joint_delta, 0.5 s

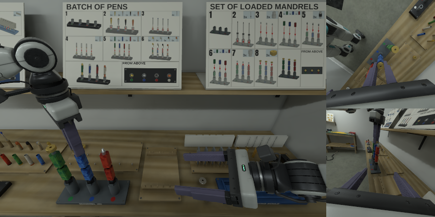R joints 114 52 -143 121 -131 -19 30, 422 -35 1000, 23 91 -34, 97 -24 0, 100. L joints 112 56 -98 104 105 -97 -169, 440 278 1052, 0 0 -100, 61 79 0, 23. Torso joints 374. Base. Head 4 31. Camera 160 6 1367, 85 6 -52, 7 -100 0

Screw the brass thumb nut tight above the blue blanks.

L500500501500500500494511
